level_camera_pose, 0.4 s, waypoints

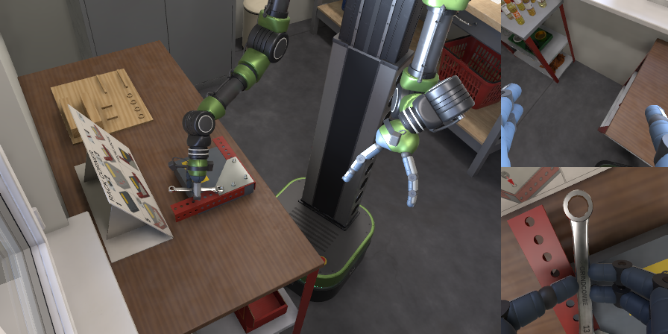R -129 1161 935, -15 99 -2, -20 -1 98, 8, tips 0 -14 128, 12 11 130, -12 11 129. L 320 795 666, -26 77 -59, -85 11 52, 126, tips 0 75 145, 12 -74 147, -12 -74 147. Base. Camera 1229, 3 74 67, 100 -4 0
R468790484485599498480499598008t500500500i500500500m500500500 L580699417474577441415511552126t500500500i500500500m500500500 B500500500

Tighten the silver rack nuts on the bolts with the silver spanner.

R464790482485599498480499598000t500512493i500490495m500491495 L580699416
